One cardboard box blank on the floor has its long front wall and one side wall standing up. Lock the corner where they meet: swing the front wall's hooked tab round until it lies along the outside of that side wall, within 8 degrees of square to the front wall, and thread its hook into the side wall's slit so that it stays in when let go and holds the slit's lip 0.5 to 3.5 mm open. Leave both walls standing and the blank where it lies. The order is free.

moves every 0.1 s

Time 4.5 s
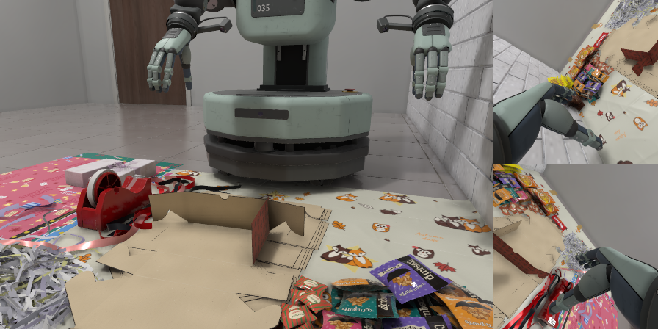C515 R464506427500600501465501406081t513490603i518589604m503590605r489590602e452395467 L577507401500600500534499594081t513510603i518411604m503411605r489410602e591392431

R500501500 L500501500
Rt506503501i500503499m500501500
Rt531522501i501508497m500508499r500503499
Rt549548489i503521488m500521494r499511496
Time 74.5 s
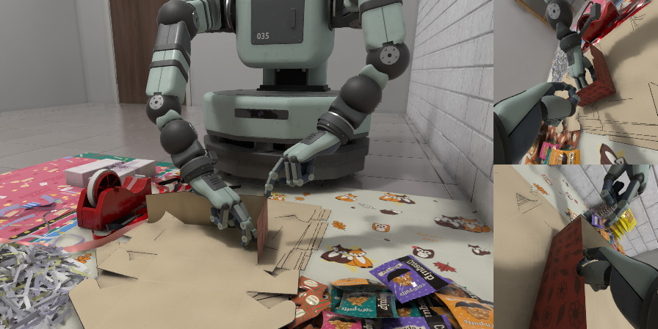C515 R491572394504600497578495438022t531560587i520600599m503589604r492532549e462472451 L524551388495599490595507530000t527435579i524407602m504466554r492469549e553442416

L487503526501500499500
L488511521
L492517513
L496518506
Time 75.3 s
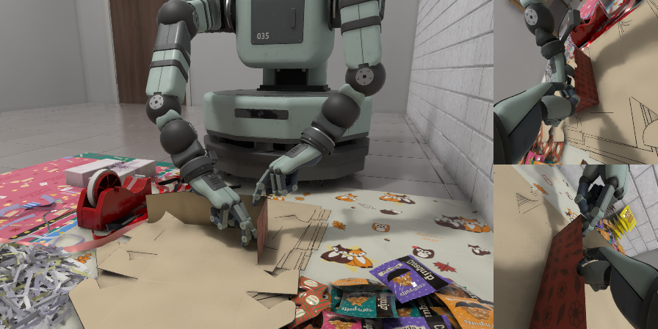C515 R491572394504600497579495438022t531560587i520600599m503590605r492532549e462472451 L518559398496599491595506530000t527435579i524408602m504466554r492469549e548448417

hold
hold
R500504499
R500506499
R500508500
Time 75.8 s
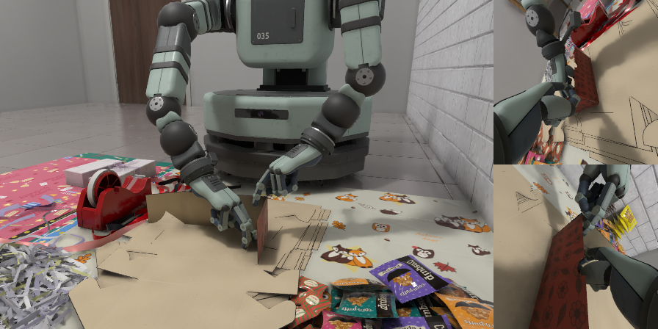C515 R491573394504600496579495438022t531560587i520600599m504589605r492532549e462473451 L518559398496599491595506530000t527435579i524408602m504466554r492469549e548448417

R499510501m500500501
R499511502m499501502
R499512503m498498502
R499512503m497497503
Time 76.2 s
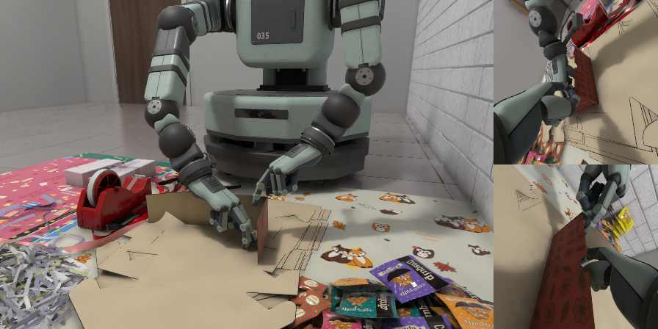C515 R491573393506600494579492439022t531560587i520600599m504590604r492532549e461475452 L518559398496599490595506530000t527435579i524408602m504466554r492469549e548448417

R499513504m496496503
Rm495495503
R498513504m495495503
hold
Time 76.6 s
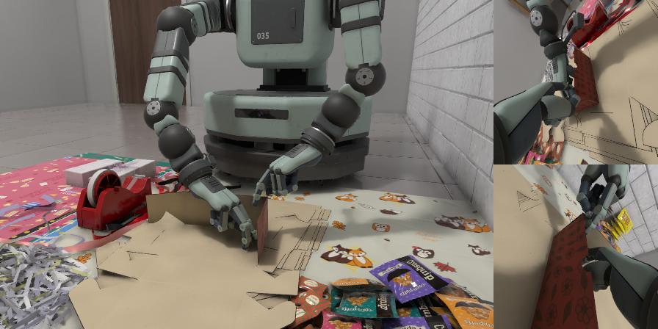C515 R491573394507600493579490439022t531560587i520600599m503589605r492532549e461476452 L519559398496599490595506530000t527435579i524408602m504466554r492469549e548448417

Rm496495503
hold
Rm497496503
R498514503m498497502
Rm498498502
Rm498498501 L500502502
Rm498499501 L501501504
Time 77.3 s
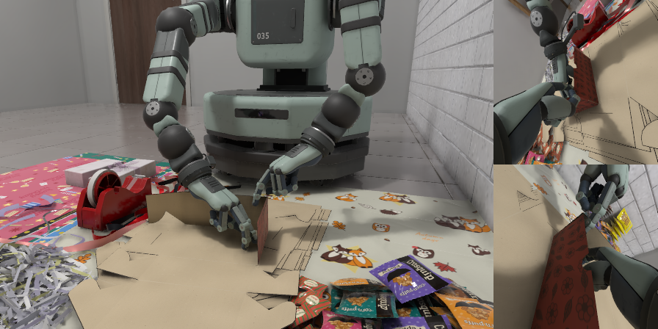C515 R491573394507599493579490439022t531560587i520600599m503590605r492532549e461476452 L519559399496599490595506530000t527435579i524408602m504466554r492469549e548448417

Rm498499501 L501501506
L501502506
Rm498498502 L501502506
Rm498497502 L501502506
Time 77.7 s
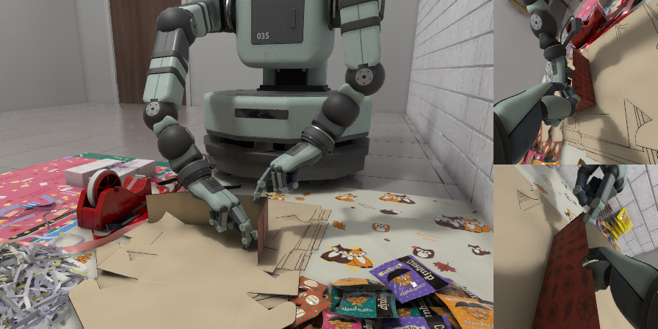C515 R491573394507600493579490439022t531560587i520600599m504590604r492532549e461476452 L519558400496599490595507530000t527435579i522406601m504466554r492469549e547447417

Rm497496503 L501502505
Rm497495503 L501502505i503502501
Rm497494503 L501502505
Rm496494503 L500502505i505504502
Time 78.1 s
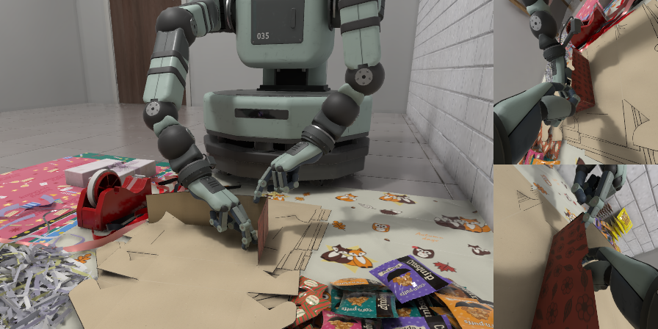C515 R491573394507599493579490439022t531560587i520600599m504590605r492532549e461476452 L519558401496599490595507531000t527435579i520404601m504466554r492469549e547447417

Li506505502
L500503504i506506502
Rm496495503 Li507506502
Li507506502
Li507507502
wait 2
Rm497496503 Li507507502
hold
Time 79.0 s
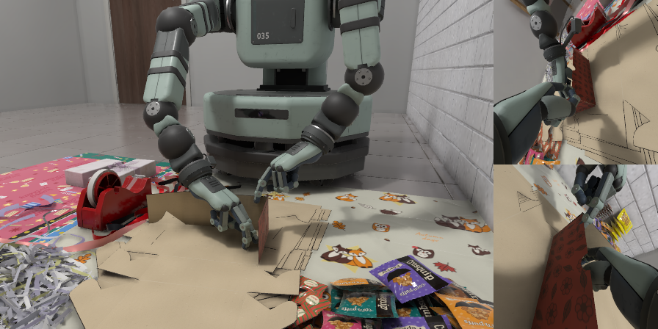C515 R491573394507599493579490439022t531560587i520600599m503590606r492532549e461476452 L519558401496599490595507531000t527435579i522407601m504466554r492469549e547447417

Rm497496502 L501503505i507507502
Rm497497502 L501504507i508507502
Rm497497501 L501504507
L501504508i508508503
Rm496497501 L501504508
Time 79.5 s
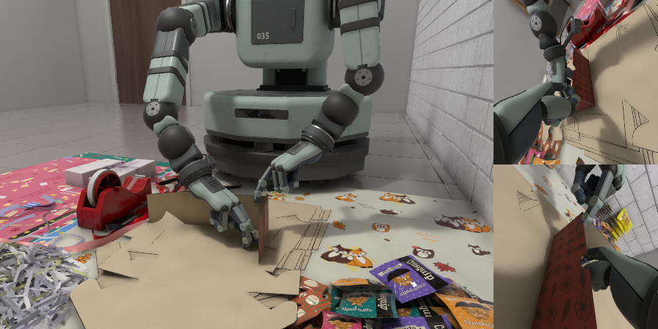C515 R491573394507599493579490439022t531560587i520600599m504590605r492532549e461476452 L519558402496599490595507532000t527435579i523406601m504466554r492469549e547447417

R498513503 L501504509i509509503
Rm496496502 L501505509i509508502
Rm496495503 L501506509i510508502
L502505506i506507501
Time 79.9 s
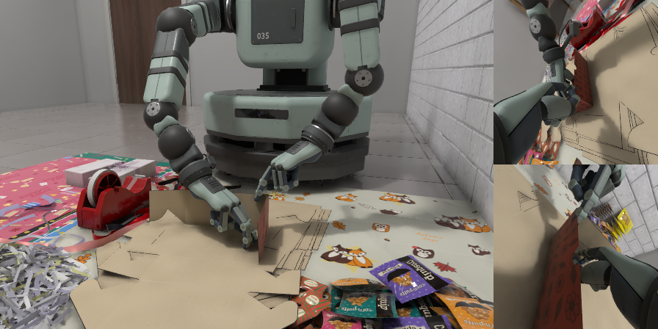C515 R491573394507600493579490439022t531560587i520600599m503590604r492532549e461476452 L519559403496599490595507531000t527435579i527409603m504466554r492469549e547447417

R498513503 L502505506
R498514503m496494503 L501505505i502506501
hold
L501505504i501505501
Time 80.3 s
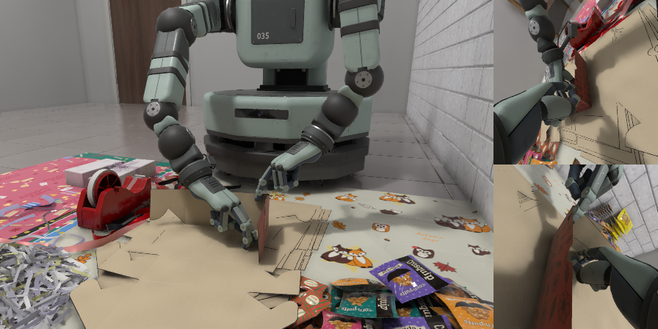C515 R491573394507599493579490439022t531560587i520600599m503590605r492532549e461476452 L520559404496599490595507531000t527435579i528410602m504466554r492469549e547448417

L502505504i501504501
Rm496494503
L501505503i502504501
Li502504501
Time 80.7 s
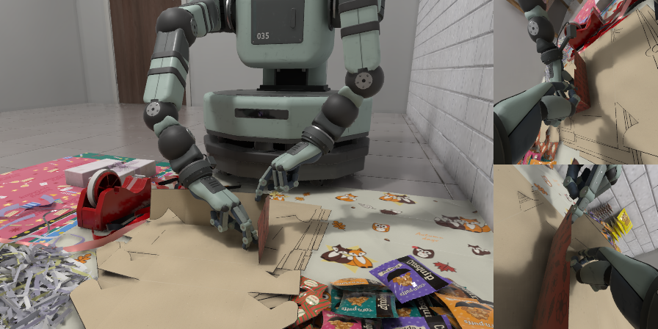C515 R491573394507599493579490439022t531560587i520600599m503590605r492532549e461476452 L520559405495599490595507530000t527435579i527409602m504466554r492469549e547448417

Li502503501
Li501503501
hold
hold
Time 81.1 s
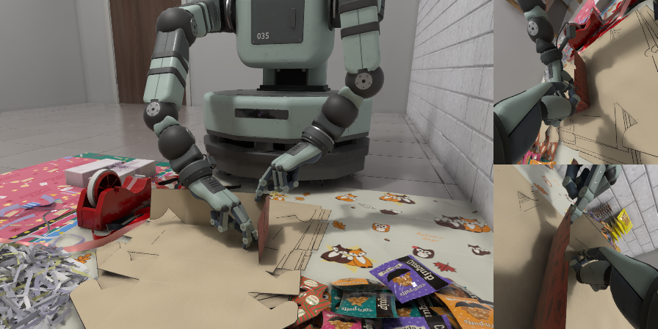C515 R491573394508599493579490439022t531560587i520600599m503590605r492532549e461476452 L520559405495599490595507530000t527435579i527409602m504466554r492469549e547448417

L501504503i500503501
L501504504i500502501
L501505505i500502501
Rm497494503 L502505505i500502501
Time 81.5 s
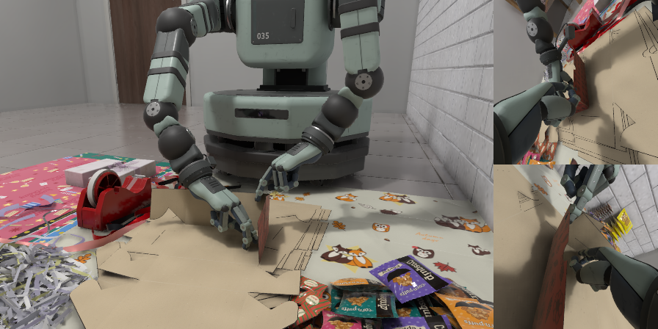C515 R491573394508599493579490439022t531560587i520600599m503590605r492532549e461476452 L520560406495599490595507530000t527435579i525408602m504466554r492469549e547448417

L502505505i500503501
L501505504
hold
hold
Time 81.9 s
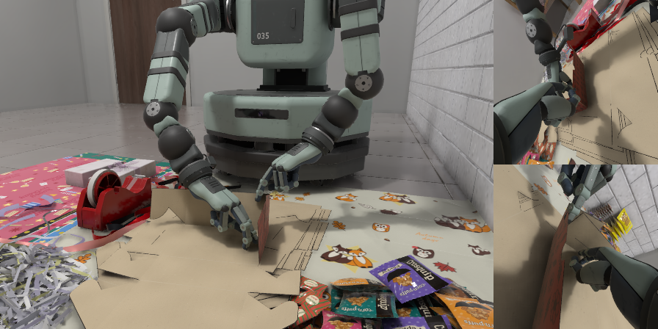C515 R491573394508599493579490439022t531560587i520600599m503590605r492532549e461476452 L520560407495599490595507530000t527435579i523407602m504466554r492469549e547449417

hold
L501504502i503504501
hold
Ri500505497 Li503505502
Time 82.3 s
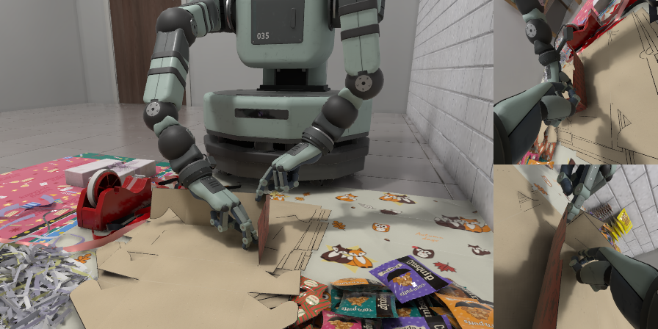C515 R491573394508599493579490439022t531560587i520600599m503590605r492532549e461476452 L520560407495599490595507530000t527435579i523407602m504466554r492469549e547449417

hold
Ri500505497m498494503
Ri500505496
Ri500505496 Li503504501
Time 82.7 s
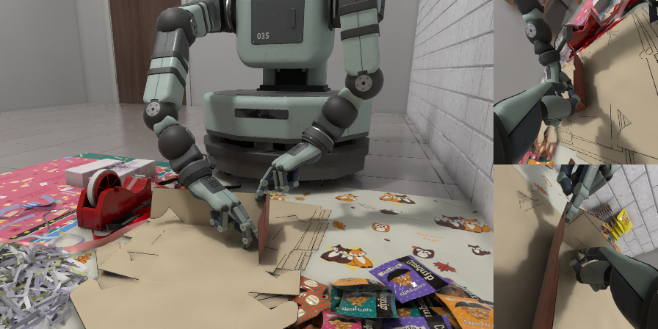C515 R491573394507599493579490439025t531560587i520605596m503590605r492532549e461476452 L520560407495599490595507530000t527435579i524408602m504466554r492469549e547449417

hold
Ri500504497m497494503
Ri500504497
Ri500503498m496494503
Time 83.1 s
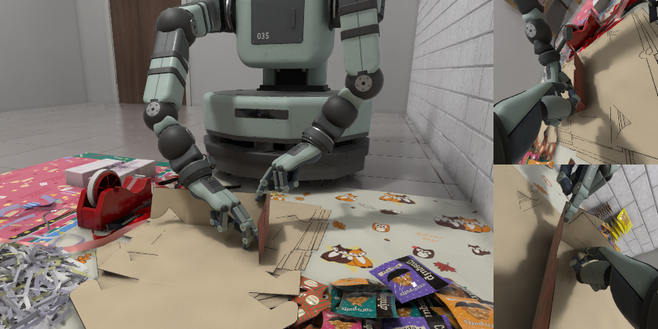C515 R491573394507599493579490439026t531560587i520608594m504590605r492532549e461476452 L520560407495599490595507530000t527435579i525408602m504466554r492469549e547449417

Ri500503498 Li501503501
R498514503i501504496
Rm495493503
hold
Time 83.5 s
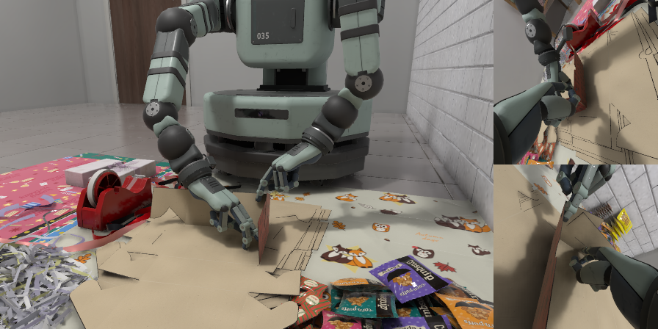C515 R491573394508599493579490439027t531560587i520609593m504591605r492532549e461476452 L520560407496599490595507530000t527435579i525408602m504466554r492469549e547449417

Ri499493505m495492503
Ri499490507
Rm495492503
Ri500496502m496492502 Li500502500
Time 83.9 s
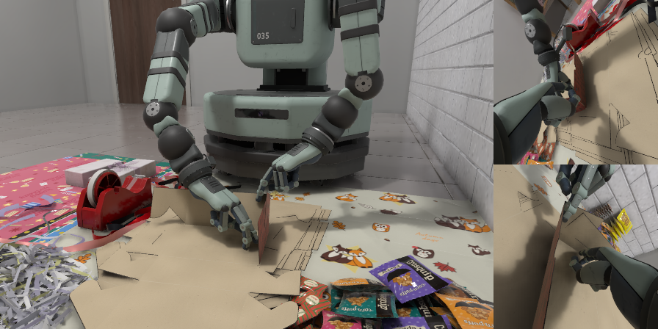C515 R491573394508599493579490440022t531560587i519601599m503590605r492532549e461476452 L520560407496599490595507530000t527435579i525408602m504466554r492469549e547449417

Rm496491502
Rm497491502
Li500503501
Rm498492503 L500502500500500500500
Rm498494503
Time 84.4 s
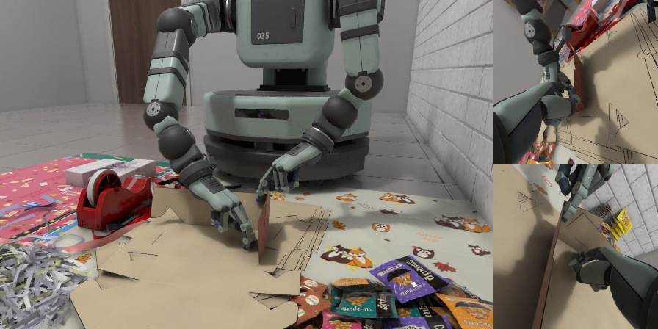C515 R491573393508599493579490440020t531560587i519597601m503590605r492532549e461476452 L520560407496599490595507530000t527435579i524408602m504466554r492469549e547449417

hold
Rm498494503
Rm498494503
hold
L500502499i500502501
L499500497500500499500
Rm497494503 L499496497
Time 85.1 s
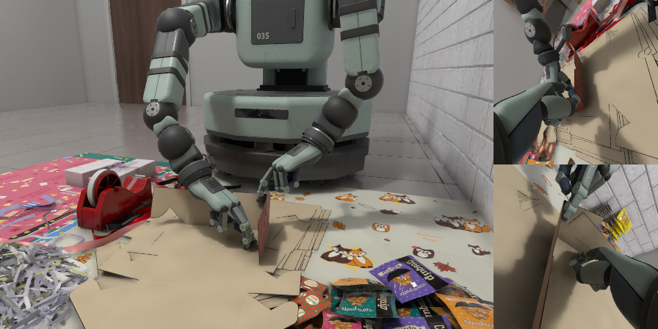C515 R491573393507599493579490439021t531560587i519597601m504591605r492532549e461476452 L520560407496599490595507530000t527435579i524410602m504466554r492469549e547449417

Rm496493503 L499489499i500499500
L501486503i500498499
L502488509i500498499
Rm496492503 L502495512
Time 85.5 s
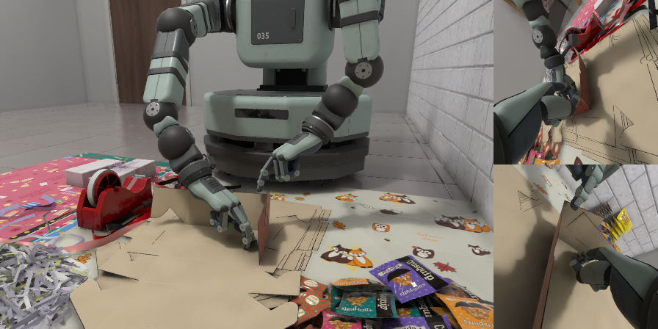C515 R491573394507599493579490439021t531560587i519597601m503591605r492532549e461476452 L521554408497599490595506530000t527435579i524409602m504466554r492469549e547443418

L502506513i500499500
Rm497491503 L502515511
L501520505501499500500
L499518500
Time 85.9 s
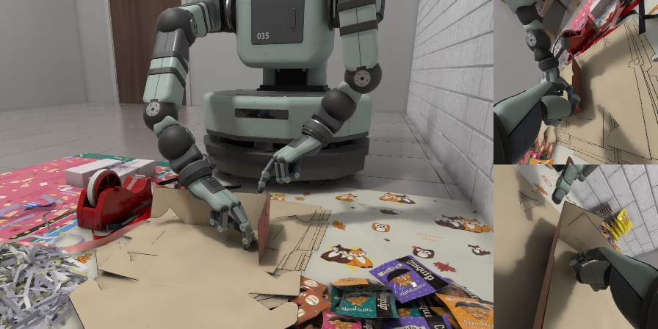C515 R491573393508599493579490439021t531560587i519597601m503591605r492532549e461476452 L521559413496599490595506530000t527435579i524408602m504466554r492469549e547447417

Rm498490502 L499511499
hold
hold
Rm499491503
Rm499492503 L500502498
